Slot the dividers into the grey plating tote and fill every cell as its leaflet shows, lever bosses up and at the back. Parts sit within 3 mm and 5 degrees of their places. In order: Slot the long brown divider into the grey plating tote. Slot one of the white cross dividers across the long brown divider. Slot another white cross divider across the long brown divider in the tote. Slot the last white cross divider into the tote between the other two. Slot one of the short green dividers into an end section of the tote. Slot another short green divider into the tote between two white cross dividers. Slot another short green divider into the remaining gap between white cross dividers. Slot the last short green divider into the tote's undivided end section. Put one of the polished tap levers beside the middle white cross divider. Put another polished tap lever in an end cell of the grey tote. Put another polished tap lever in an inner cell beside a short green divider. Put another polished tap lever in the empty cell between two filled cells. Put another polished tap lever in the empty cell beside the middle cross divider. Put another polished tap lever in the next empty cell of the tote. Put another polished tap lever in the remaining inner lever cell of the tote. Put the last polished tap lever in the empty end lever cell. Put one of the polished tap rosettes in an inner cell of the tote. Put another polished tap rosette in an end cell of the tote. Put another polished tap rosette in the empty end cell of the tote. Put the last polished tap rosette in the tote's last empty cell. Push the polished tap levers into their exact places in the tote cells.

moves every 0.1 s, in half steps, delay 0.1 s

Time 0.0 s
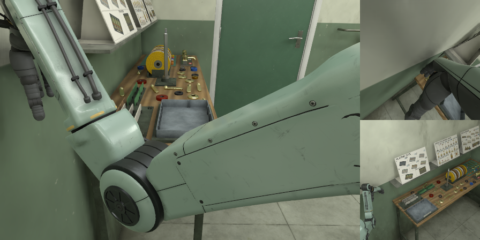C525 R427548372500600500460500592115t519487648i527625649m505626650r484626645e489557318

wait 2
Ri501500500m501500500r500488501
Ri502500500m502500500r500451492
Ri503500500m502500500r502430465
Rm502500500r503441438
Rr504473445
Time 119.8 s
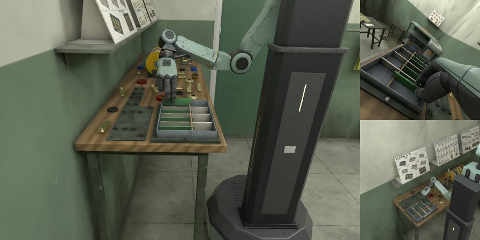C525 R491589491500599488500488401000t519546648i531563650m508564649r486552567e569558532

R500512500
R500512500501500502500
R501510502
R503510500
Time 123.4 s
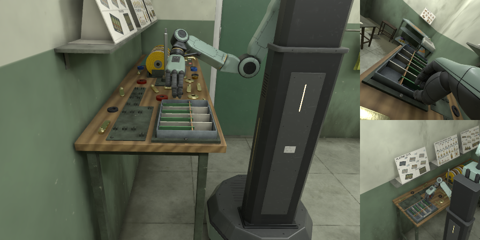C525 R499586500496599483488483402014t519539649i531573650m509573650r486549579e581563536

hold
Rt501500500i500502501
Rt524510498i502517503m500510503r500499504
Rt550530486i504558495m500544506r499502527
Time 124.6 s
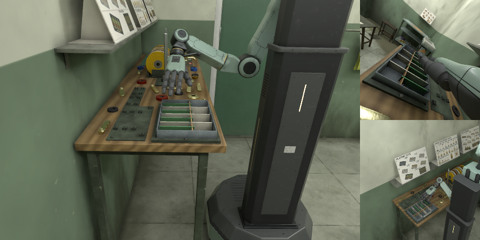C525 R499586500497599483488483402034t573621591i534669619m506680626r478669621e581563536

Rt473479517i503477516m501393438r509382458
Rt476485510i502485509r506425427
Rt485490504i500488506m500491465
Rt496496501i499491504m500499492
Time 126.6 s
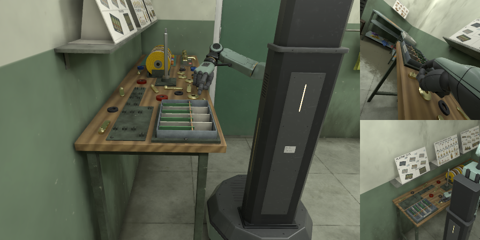C525 R529598535482594470454465419000t541593613i537631645m507548578r486545571e620570534

R500500500502500499500
hold
hold
R500508503
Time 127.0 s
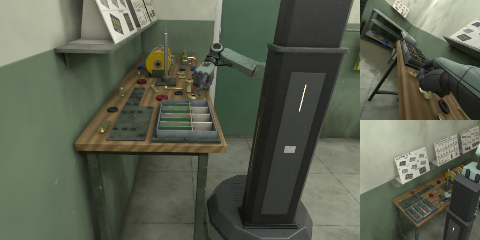C525 R529598535483594471453466418000t541593613i537631645m507548578r486545571e620570534

R501516504
R502522506
R506524508
R512520508
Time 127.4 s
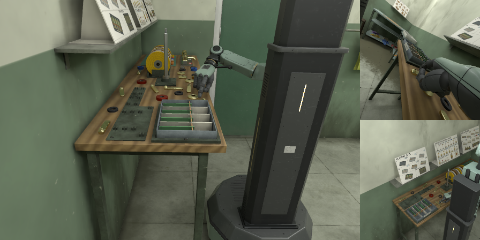C525 R530602537483594470453466418000t541593613i537631645m507548578r486545571e620570534

R518514509
R526506512
R530502514
R532500513
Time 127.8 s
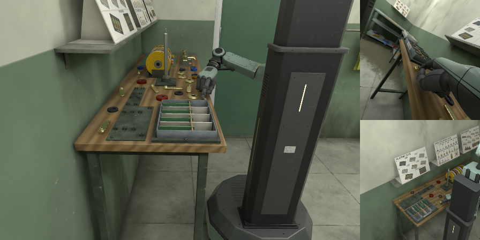C525 R534604539482594470453466419000t541593613i537632645m507548578r486545571e622570532

R530500514
R526500512
R521500509
R516500507
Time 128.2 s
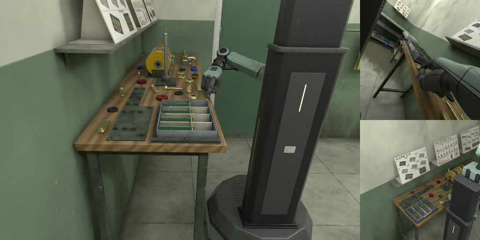C525 R541604542482594470453466419000t541593613i537632645m507548578r486545571e624570530

R511500507
R504496502
R497490497
R495484497
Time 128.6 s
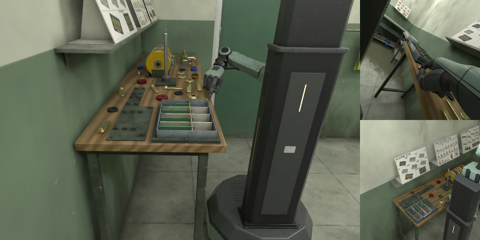C525 R542604542483594471453466418000t541593613i537632645m507548578r486545571e625570529

R496478498
R497476500
R500480500
hold
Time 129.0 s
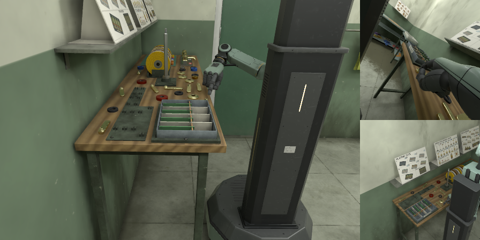C525 R542600542483594471453466418000t541593613i537632645m507548578r486545571e624570529

R500498500
hold
hold
R485496489504506492500
R468492475509512482500
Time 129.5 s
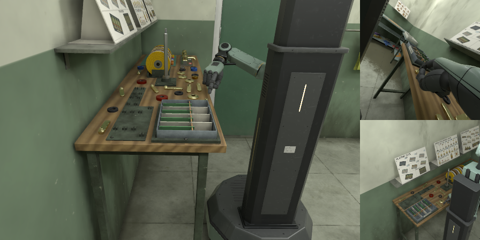C525 R541598542483594471452467419000t541593613i537632645m507548578r486545571e624570530

R455488462512516474500
R448486457516520469500
R447486458515520472500
R452488462513518476500
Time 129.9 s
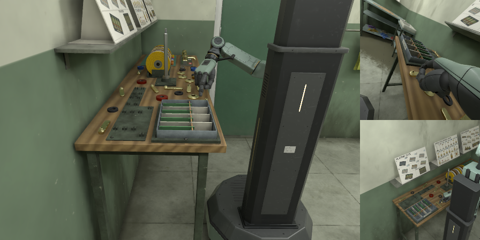C525 R532596534501598482437487423000t541593613i537632645m507548578r486545571e621570533

R466490471509516482500
R477492482505510491500
R489496491502506496500
hold
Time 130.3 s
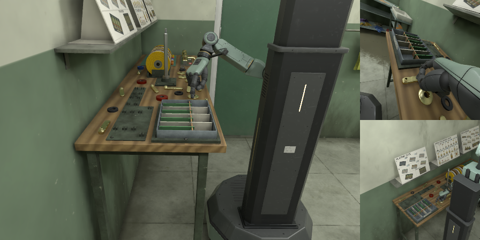C525 R526594529512599488430500429000t541593613i537632645m507548578r486545571e613570536

R499500498500500500500
hold
R500500500
R501504502
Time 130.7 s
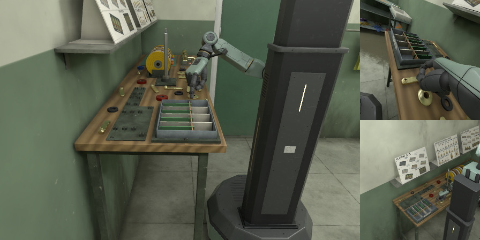C525 R525595529512599488429500429000t541593613i537632645m507548578r486545571e612570536

R501510502
R501518502
R498522501
R498520504
